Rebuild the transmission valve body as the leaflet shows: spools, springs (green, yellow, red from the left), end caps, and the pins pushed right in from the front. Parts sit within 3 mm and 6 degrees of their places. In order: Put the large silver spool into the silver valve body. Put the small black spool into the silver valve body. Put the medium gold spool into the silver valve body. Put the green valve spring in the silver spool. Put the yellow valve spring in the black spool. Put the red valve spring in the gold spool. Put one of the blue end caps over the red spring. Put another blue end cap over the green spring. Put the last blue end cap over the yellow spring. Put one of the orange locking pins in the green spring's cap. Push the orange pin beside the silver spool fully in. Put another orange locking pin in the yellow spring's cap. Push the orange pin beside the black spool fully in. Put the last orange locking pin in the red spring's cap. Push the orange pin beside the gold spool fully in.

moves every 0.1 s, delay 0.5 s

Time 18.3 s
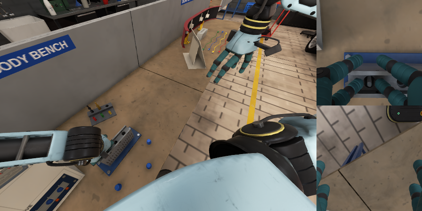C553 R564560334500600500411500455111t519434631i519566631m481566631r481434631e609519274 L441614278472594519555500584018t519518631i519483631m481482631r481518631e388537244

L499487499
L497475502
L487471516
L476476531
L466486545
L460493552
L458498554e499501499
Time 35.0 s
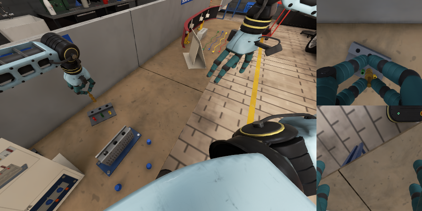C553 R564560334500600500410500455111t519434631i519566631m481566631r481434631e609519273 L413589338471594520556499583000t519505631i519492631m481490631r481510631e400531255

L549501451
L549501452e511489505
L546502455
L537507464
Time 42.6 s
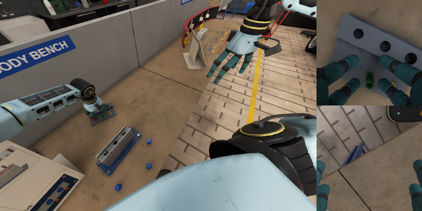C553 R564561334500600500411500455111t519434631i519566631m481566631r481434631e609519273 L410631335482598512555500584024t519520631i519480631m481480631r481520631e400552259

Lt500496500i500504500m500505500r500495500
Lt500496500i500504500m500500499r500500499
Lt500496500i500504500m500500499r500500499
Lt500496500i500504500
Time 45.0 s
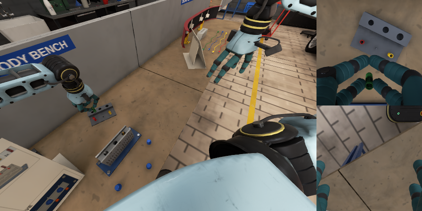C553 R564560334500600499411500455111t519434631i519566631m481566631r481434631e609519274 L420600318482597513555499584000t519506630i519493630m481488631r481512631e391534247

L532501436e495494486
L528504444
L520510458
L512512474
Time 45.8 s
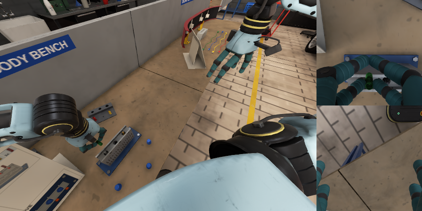C553 R564560334500600500410500455111t519434631i519566631m481566631r481434631e609519274 L438601281482598513555499583000t519506630i519493630m481488631r481512631e385530235

hold
hold
L500502500
L500504501
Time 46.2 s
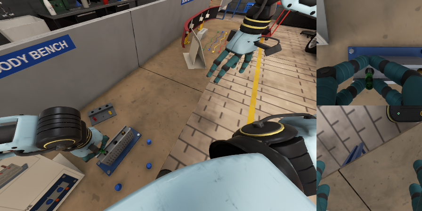C553 R564560334500600500411500455111t519434631i519566631m481566631r481434631e609519274 L440604278482598511555500584000t519506630i519493630m481488631r481512631e385531235

L500506501
L500508500
L500510499
L500512498
L500513498
L500515498
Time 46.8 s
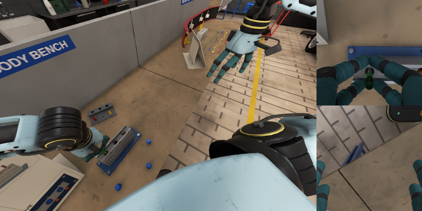C553 R564560334500600500411500455111t519434631i519566631m481566631r481434631e609519274 L440605278483598511555500584000t519506630i519493630m481488631r481512631e385531236

L500516498
L500515498
L500510498
L499505499
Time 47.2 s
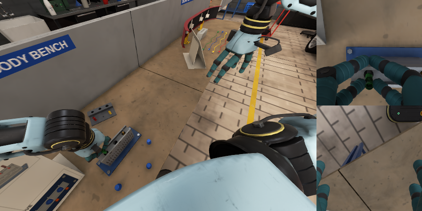C553 R564560334500600500411500455111t519434631i519566631m481566631r481434631e609519274 L440609278483598511555500584000t519506630i519493630m481488631r481512631e385533237

hold
hold
hold
Lt500499500i500501500m500503499r500497499
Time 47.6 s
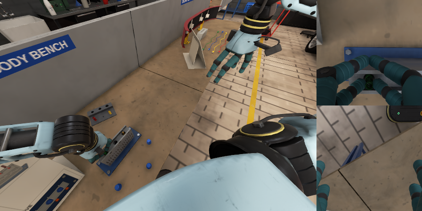C553 R564560334500600500411500455111t519434631i519566631m481566631r481434631e609519274 L440613278483598511555500584000t519506630i519493630m481488631r481512631e385536239

Lt500506501i500495501m500498500r500502500
Lt500512501i500489501m500493500r500507500
Lt500513501i500487501m500492501r500508501
Lr500507500
Lm500496500r500504500
hold
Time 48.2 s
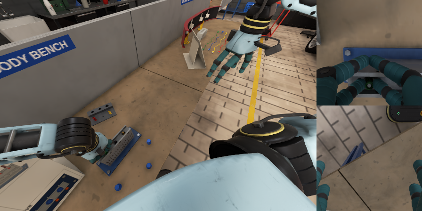C553 R564560334500600500411500455111t519434631i519566631m481566631r481434631e609519274 L440614278483598511555500584000t519507630i519493630m481488631r481512631e385536239

hold
hold
hold
L500487499
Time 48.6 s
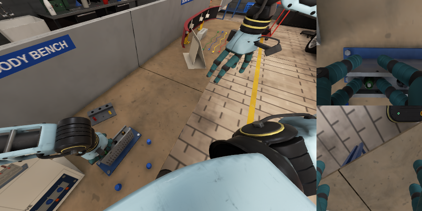C553 R564560334500600500411500455111t519434631i519566631m481566631r481434631e609519274 L440614278483598511555500584023t519520631i519481631m481481631r481520631e385536239

L499475502
L494471518501500501500
L488476536502500502500e507487505
L483485552502500503500
L480492561502500503500
L479497564503500504500
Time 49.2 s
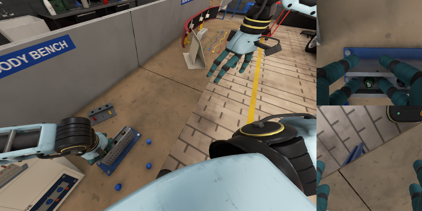C553 R564560334500600500411500455111t519434631i519566631m481566631r481434631e609519274 L440611278483598511555500584025t519520631i519479631m481479631r481521631e385534238

L479499565503500504500
L479499564504500504500
L479499564504500504500
L479499565504500504500
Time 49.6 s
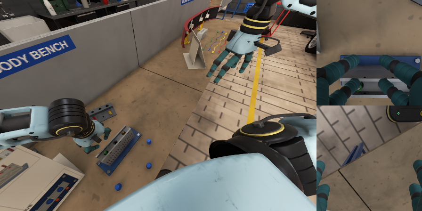C553 R564560334500600500411500455111t519434631i519566631m481566631r481434631e609519274 L436605291481597513555500584025t519520631i519479631m481479631r481521631e388532241

L479501564504500504500
L480507560504501504500
L482514553
L488523536
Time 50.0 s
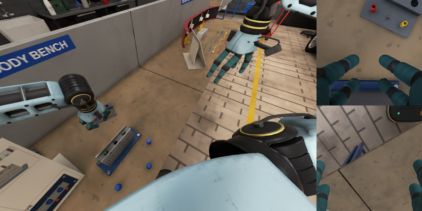C553 R564560334500600500411500455111t519434631i519566631m481566631r481434631e609519274 L429604313477596514555501584025t519520631i519479631m481479631r481521631e394534250

L493527518503500502500
L497522505
hold
hold
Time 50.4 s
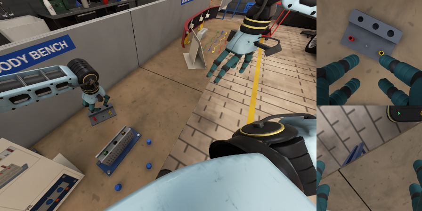C553 R564560334500600500411500455111t519434631i519566631m481566631r481434631e609519273 L422606336473595517555501584025t519520631i519479631m481479631r481521631e403539260

hold
hold
L500510499
L500521499e504507503
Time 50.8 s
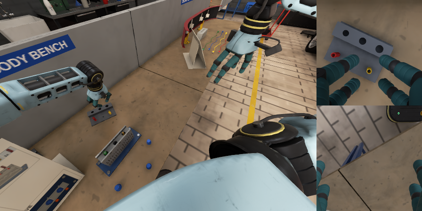C553 R564560334500600500411500455111t519434631i519566631m481566631r481434631e609519273 L420613341471594518555501584025t519520631i519479631m481479631r481521631e406543263

L500532498
L500537498
L500534498
L500528499
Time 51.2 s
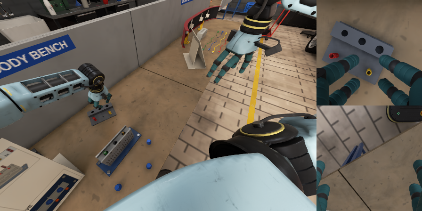C553 R564560334500600500410500455111t519434631i519566631m481566631r481434631e609519273 L420614341471594519555500584025t519520631i519479631m481479631r481521631e406544263

L500521499
L500517498
L499511498
hold
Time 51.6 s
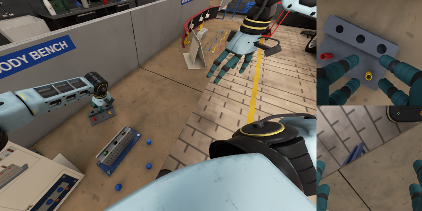C553 R564561334500600500411500455111t519434631i519566631m481566631r481434631e609519273 L420626341471594518555500584025t519520631i519479631m481479631r481521631e408549264

hold
hold
Lt500494500i500506500m500504500r500495500
hold
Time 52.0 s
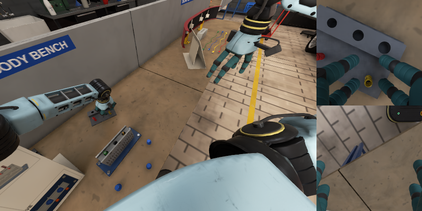C553 R564561334500600500411500455111t519434631i519566631m481566631r481434631e609519273 L420633341471594519555500584025t519520631i519479631m481479631r481521631e409552265

Lt500494500m500504500
L499499499500500499500t500494500i500506500m500504500r500495500
Lt500494500i500506500m500504500r500495500
Lt500494500m500504500
L500499498t500494499i500506499m500504500r500495500
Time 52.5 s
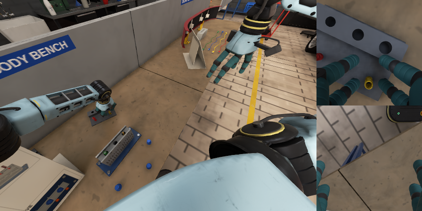C553 R564561334500600500411500455111t519434631i519566631m481566631r481434631e609519273 L420633341471594519555500584020t519518632i519481631m481481631r481519631e409553265

Lt500495499i500506499m500504500r500495500
Lt500496500i500505500m500499500r500500501
Lt500499500i500503500m500501500r500499500
Lt500497499i500504498m500506498r500494498
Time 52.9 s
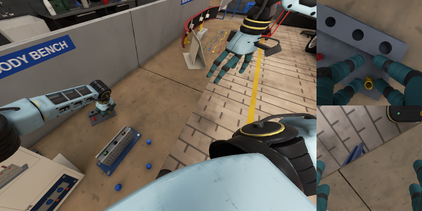C553 R564561334500600500411500455111t519434631i519566631m481566631r481434631e609519273 L420633341472594519555500584006t519510632i519488631m481485631r481514631e408553265

Lt500497498r500494497
Lt500496498i500505497m500507498r500493497
Li500505498
hold
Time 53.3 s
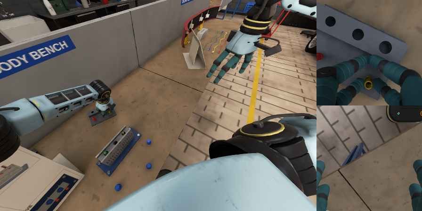C553 R564561334500600500411500455111t519434631i519566631m481566631r481434631e609519273 L420633341472594519555500584000t519506632i519492632m481486631r481512632e408553265

hold
L500489499
L499477499
L499462499t500497499
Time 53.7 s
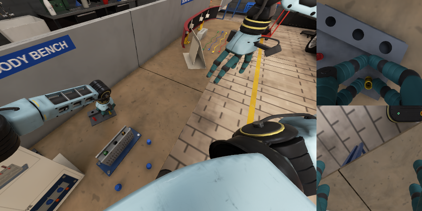C553 R564561334500600500411500455111t519434631i519566631m481566631r481434631e609519273 L420633341472594519555500584000t519505631i519493631m481487631r481511631e408553265

L500452498
L502443495i500504498
L505441490
L512449476
L519462461t500498499
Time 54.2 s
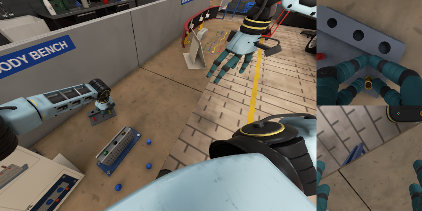C553 R564561334500600500411500455111t519434631i519566631m481566631r481434631e609519273 L420629341472594519555500584000t519505631i519493631m481487631r481511631e407549264

L525478448
L529490442499500500500e485482481
L530497440e488485483
L531500439
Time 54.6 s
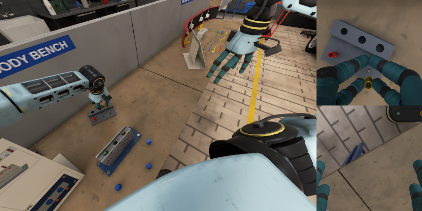C553 R564561334500600500411500455111t519434631i519566631m481566631r481434631e609519273 L422608339472594520555499584000t519505631i519492631m481487631r481511631e404540261

L531500439
L531500439
L530501439
L528502443
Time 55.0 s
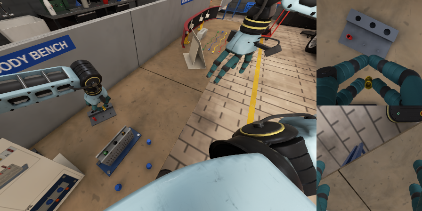C553 R564560334500600500411500455111t519434631i519566631m481566631r481434631e609519274 L430603324472594520555499583000t519505631i519492631m481487631r481511631e398532254

L522507454
L515512468e504500504
L508512482
hold
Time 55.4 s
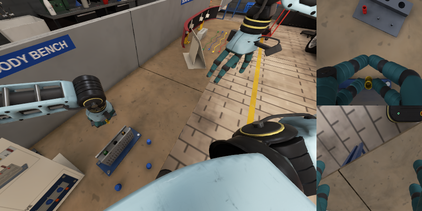C553 R564560334500600499410500455111t519434631i519566631m481566631r481434631e609519274 L440602304471594520555499583000t519505631i519492631m481487631r481511631e396529250

hold
Li500503498
Lt500498499
hold
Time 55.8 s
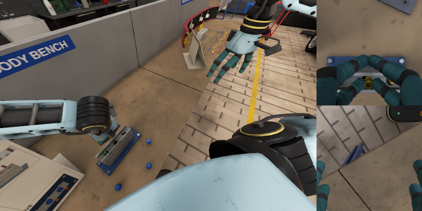C553 R564560334500600500411500455111t519434631i519566631m481566631r481434631e609519274 L447605290471594520555499583000t519505631i519492631m481487631r481511631e396529251

L500502499
L500504498
L500506498
L500507498
L500509499
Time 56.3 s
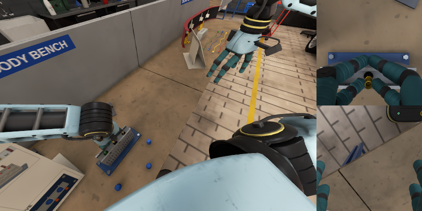C553 R564560334500600500411500455111t519434631i519566631m481566631r481434631e609519274 L448606289472594519555500584000t519505631i519492630m481487631r481511631e397529251

L500510499
L499512499
L499514499
L499512498
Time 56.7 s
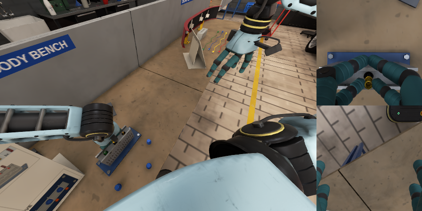C553 R564560334500600500411500455111t519434631i519566631m481566631r481434631e609519274 L448608289472594519555500583000t519505631i519492630m481487631r481511631e397530251

L500507498
hold
hold
hold
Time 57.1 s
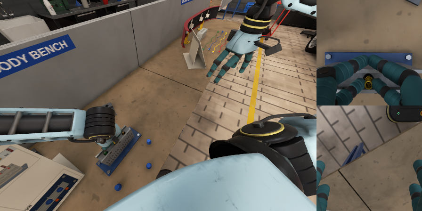C553 R564560334500600500411500455111t519434631i519566631m481566631r481434631e609519274 L448612289472594519555500584000t519505631i519492630m481487631r481511631e397532253

L499500499t500500499i500502499m500505498r500495498
Lt500507500i500496500m500500499r500501499
Lt500514501i500488501m500494500r500507500
Lt500516501i500486501m500492500r500509500
Lt500511500i500489501m500492500r500509500
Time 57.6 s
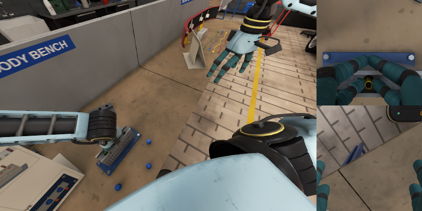C553 R564560334500600500411500455111t519434631i519566631m481566631r481434631e609519274 L448613289472594519555500583000t519505631i519492630m481487631r481511631e397532253

Lm500494500r500505500
Lt500501500i500498500
Lm500499500
Lm500501500
Lt500499500i500501500m500501500
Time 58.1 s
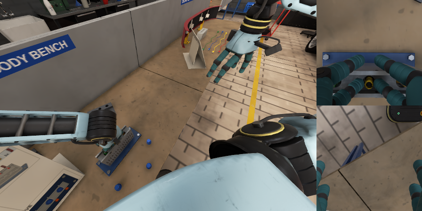C553 R564560334500600500411500455111t519434631i519566631m481566631r481434631e609519274 L448614289472594519555500584021t519519631i519482631m481482631r481517631e397533253

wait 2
L500488499
L498476501
L486471511
L473476522
L460485533
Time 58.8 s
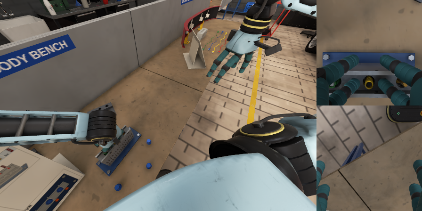C553 R564560334500600500411500455111t519434631i519566631m481566631r481434631e609519274 L448614289472594519555500584026t519521631i519479631m481479631r481521631e397533253

L453493538e487501485
L450498541
L450499542
L450500542
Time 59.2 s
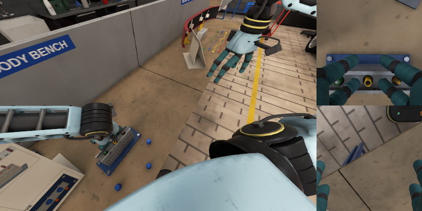C553 R564560334500600500411500455111t519434631i519566631m481566631r481434631e608519274 L444606292472594519555500583025t519521631i519479631m481479631r481521631e394530249

L450499542
L449499542
L450501541
L454508538
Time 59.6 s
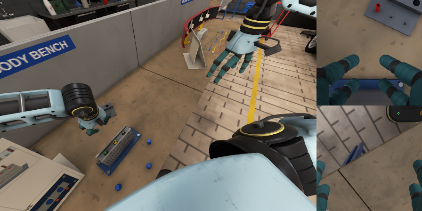C553 R564560334500600500411500455111t519434631i519566631m481566631r481434631e609519274 L429605306472594518555500584025t519521631i519479631m481479631r481521631e391531245

L460516533
L473523522
L486526511
L496520503
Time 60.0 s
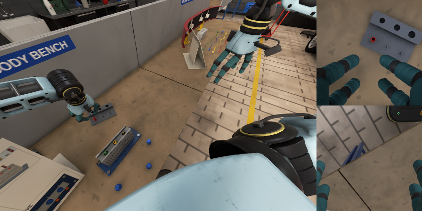C553 R564560334500600500411500455111t519434631i519566631m481566631r481434631e609519274 L412604320472594518555500584025t519521631i519479631m481479631r481521631e390535246

L500511499
hold
hold
L500500499
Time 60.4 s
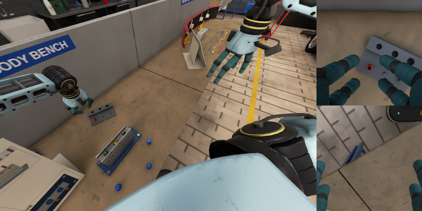C553 R564560334500600500411500455111t519434631i519566631m481566631r481434631e609519273 L401611329472594518555500584025t519521631i519479631m481479631r481521631e392540249

hold
hold
L500509499
L499519499e503506505
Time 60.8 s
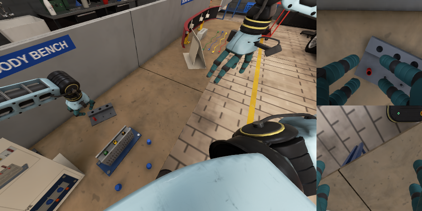C553 R564560334500600500411500455111t519434631i519566631m481566631r481434631e609519273 L401614329472594519555500584025t519521631i519479631m481479631r481521631e392541250

L499530499
L499534498
L499531498
L500526498
L500520498
L500516499
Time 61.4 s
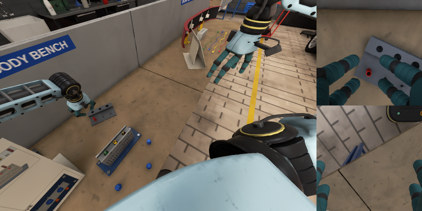C553 R564560334500600500411500455111t519434631i519566631m481566631r481434631e609519274 L401618330472594519555500583025t519521631i519479631m481479631r481521631e392543251

L500510499
hold
hold
hold
